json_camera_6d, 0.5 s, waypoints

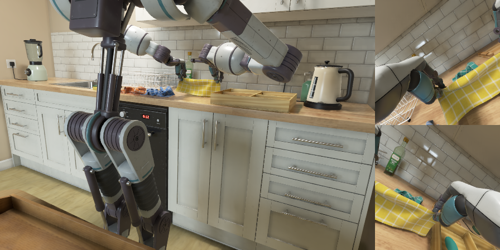R 185 -278 1475, 21 75 63, 43 -65 63, 0, tips 22 48 153, 31 64 154, 5 59 154. L -34 -312 1589, 20 74 64, -43 66 -62, 0, tips 23 -44 152, 37 -59 154, 7 -57 153. Base. Camera 1128, 3 -97 -25
{"right": {"position": [0.185, -0.278, 1.475], "rotation": [-0.878, -0.136, 0.459, 0.429, -0.649, 0.628], "gripper": 0.000, "thumb": [0.022, 0.048, 0.153], "index": [0.031, 0.064, 0.154], "middle": [0.005, 0.059, 0.154]}, "left": {"position": [-0.034, -0.312, 1.589], "rotation": [0.881, 0.155, -0.448, -0.430, 0.656, -0.620], "gripper": 0.000, "thumb": [0.023, -0.044, 0.152], "index": [0.037, -0.059, 0.154], "middle": [0.007, -0.057, 0.153]}, "base": [0.000, 0.000, 0.000]}

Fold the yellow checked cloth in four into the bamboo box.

{"right": {"position": [0.170, -0.253, 1.455], "rotation": [-0.878, -0.131, 0.460, 0.406, -0.714, 0.571], "gripper": 0.000, "thumb": [0.025, 0.075, 0.141], "index": [0.029, 0.048, 0.146], "middle": [0.007, 0.051, 0.150]}, "left": {"position": [-0.049, -0.287, 1.569], "rotation": [0.880, 0.156, -0.448, -0.413, 0.718, -0.561], "gripper": 0.000, "thumb": [0.025, -0.069, 0.142], "index": [0.029, -0.045, 0.146], "middle": [0.007, -0.051, 0.149]}, "base": [0.000, 0.000, 0.000]}
